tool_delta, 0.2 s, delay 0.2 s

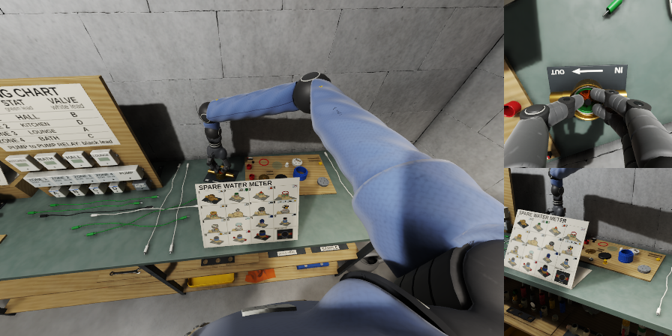R -185 755 711, -1 100 0, -94 -1 35, 12, tips 0 -19 175, 15 13 176, -15 19 178. Base. Head -16 46. Camera 825, 0 72 69, 100 0 0

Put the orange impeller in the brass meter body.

R501501502500500500501t500500500i500504502m500499500 B500500500 E501500
